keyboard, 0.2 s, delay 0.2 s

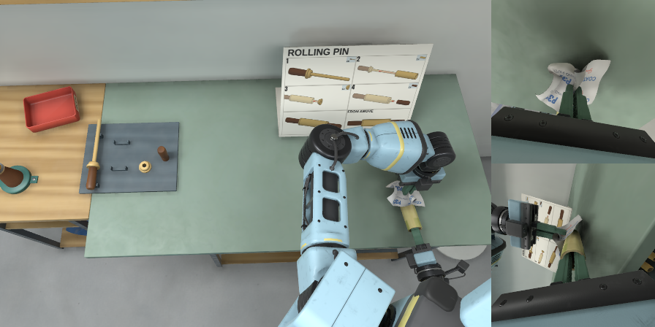R 488 1056 226, -8 19 98, 47 87 -13, 7. L 482 1042 329, 3 98 -20, 100 -1 8, 3. Base. Camera 1097, 0 93 37, 100 0 0

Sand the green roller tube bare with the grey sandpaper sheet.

R> a1 s1 l2 z15 L> d2 r8 s41 z3
